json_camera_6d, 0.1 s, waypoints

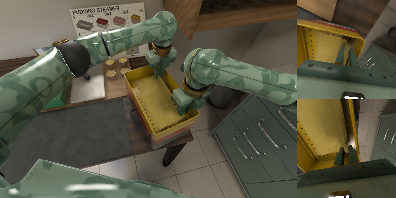R 128 43 486, -2 59 81, 91 -33 26, 14. L 45 -107 590, -2 58 81, 91 -33 26, 14. Base. Head 12 55. Camera 1353, 0 -57 -82
{"right": {"position": [0.128, 0.043, 0.486], "rotation": [-0.418, -0.740, 0.526, 0.908, -0.329, 0.260], "gripper": 0.014}, "left": {"position": [0.045, -0.107, 0.590], "rotation": [-0.418, -0.744, 0.520, 0.908, -0.329, 0.260], "gripper": 0.014}, "base": [0.000, 0.000, 0.000], "head": [0.212, 0.959]}

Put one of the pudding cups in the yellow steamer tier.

{"right": {"position": [0.127, 0.036, 0.475], "rotation": [-0.418, -0.741, 0.526, 0.908, -0.329, 0.258], "gripper": 0.014}, "left": {"position": [0.044, -0.114, 0.578], "rotation": [-0.419, -0.745, 0.520, 0.908, -0.330, 0.259], "gripper": 0.014}, "base": [0.000, 0.000, 0.000], "head": [0.214, 0.958]}
